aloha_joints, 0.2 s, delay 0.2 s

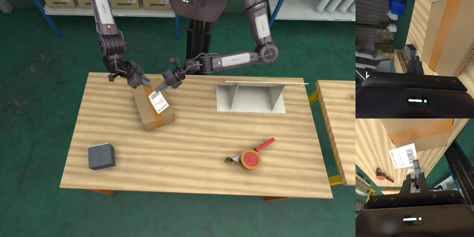R joints 107 30 -117 75 -64 50 20, 531 -105 327, -28 46 -84, -85 -52 0, 20. L joints 40 37 -73 109 -12 -31 147, 505 -73 235, 57 -65 -50, -33 38 -87, 0. Torso joints 846. Base. Camera 1016 206 1153, -39 -13 -91, -31 95 -1
[0.701, 0.642, -1.271, 1.903, -0.206, -0.536, 2.562, 0.00, 1.860, 0.519, -2.039, 1.312, -1.124, 0.872, 0.342, 0.18, 0.846, 0.000, 0.000, 0.000]

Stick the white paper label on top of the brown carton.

[0.573, 0.619, -1.419, 1.960, 0.050, -0.584, 2.355, 0.00, 1.727, 0.489, -2.061, 1.254, -1.031, 0.811, 0.327, 0.18, 0.846, 0.000, 0.000, 0.000]
